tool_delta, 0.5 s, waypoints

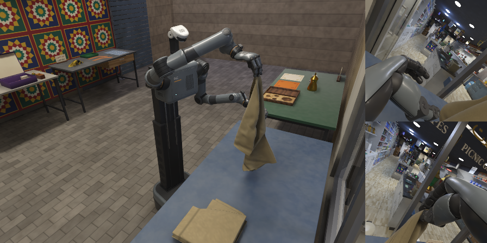R 356 379 1129, 40 87 -27, 52 -46 -72, 0, tips 16 40 124, 24 54 126, 6 51 127, -13 48 120. L 460 740 1352, -13 27 -96, -99 0 14, 62, tips 17 -7 124, 27 -86 125, 6 -86 125, -16 -86 121. Base. Camera 1071, -2 49 87, 100 5 0

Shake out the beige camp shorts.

R514498487498487529500t506538480i498478489m500485492r500501500 L506523499505500499501t500500500i500500500m500500500r499500500
